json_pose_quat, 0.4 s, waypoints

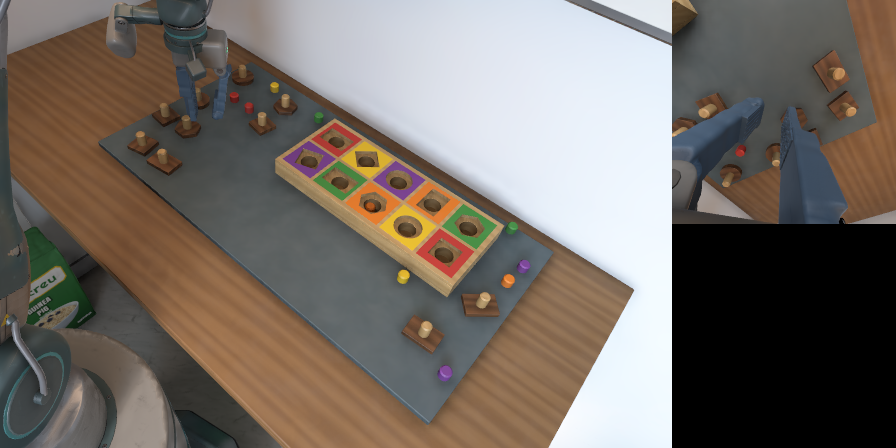R 544 151 79, -2 1 -100, -53 85 2, 26. Base. Camera 17 -361 659, 58 24 -78, 48 -88 9
{"arm": {"position": [0.544, 0.151, 0.079], "rotation": [0.006, 0.274, -0.962, -0.009], "gripper": 0.026}, "base": [0.000, 0.000, 0.000]}

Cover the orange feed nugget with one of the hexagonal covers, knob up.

{"arm": {"position": [0.543, 0.198, 0.064], "rotation": [0.004, 0.321, -0.947, 0.001]}}
